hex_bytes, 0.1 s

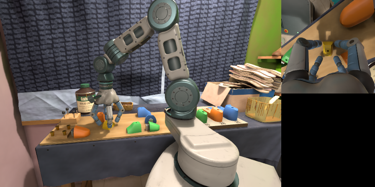R -152 281 560, 0 100 0, -38 0 93, 60, tips 0 -40 157, 40 0 158, 0 40 158, -40 0 157. Base. Camera 324, 0 25 97, 100 -1 0

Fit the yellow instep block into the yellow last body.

8038018378008008009F3800800800800800800800800800800800800800800800
